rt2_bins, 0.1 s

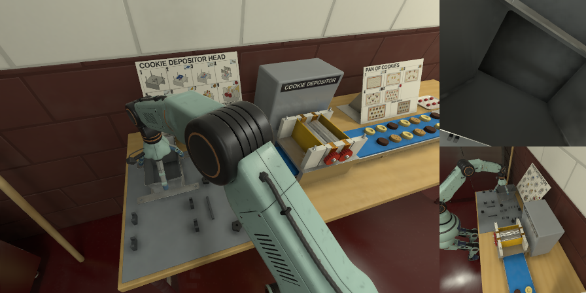R 545 260 883, 0 -1 -100, 100 1 0, 142, tips 0 -89 143, 78 45 142, -76 44 144. Base. Camera 56 186 1437, 68 -21 -70, -29 -96 0

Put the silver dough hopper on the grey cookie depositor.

0 128 128 128 128 128 128 7 128 138 132 114 120 133 142 121 132 128 128 128
